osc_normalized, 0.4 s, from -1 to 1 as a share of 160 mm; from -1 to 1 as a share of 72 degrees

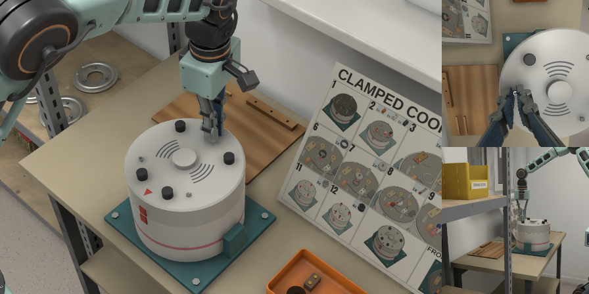R 525 0 921, 0 0 -100, -94 -34 0, 8. Base. Camera 43 -602 1754, 42 51 -75, 76 -65 -2

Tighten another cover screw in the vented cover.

[0.001, 0.005, -0.001, 0.003, -0.001, -0.616, 1.00, 0.000, 0.000, 0.000]
